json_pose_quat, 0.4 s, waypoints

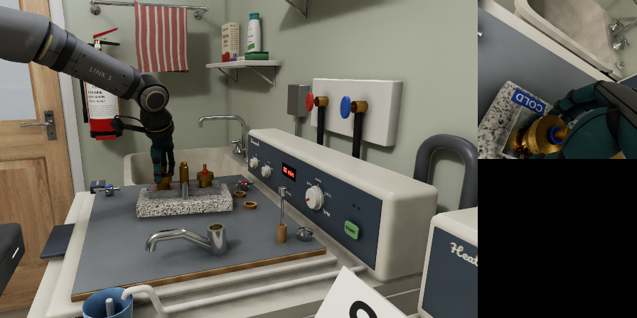R 486 171 93, -6 -13 -99, 44 89 -15, 41, tips 13 12 105, 21 66 106, 5 66 105. Base. Camera 414 -615 335, 31 92 -25, 95 -32 0
{"arm": {"position": [0.486, 0.171, 0.093], "rotation": [0.016, -0.227, -0.971, 0.073], "gripper": 0.041, "thumb": [0.013, 0.012, 0.105], "index": [0.021, 0.066, 0.106], "middle": [0.005, 0.066, 0.105]}, "base": [0.000, 0.000, 0.000]}

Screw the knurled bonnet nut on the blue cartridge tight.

{"arm": {"position": [0.486, 0.172, 0.094], "rotation": [-0.019, 0.239, -0.968, 0.067], "gripper": 0.047, "thumb": [0.014, 0.009, 0.105], "index": [0.020, 0.069, 0.106], "middle": [0.005, 0.069, 0.105]}}
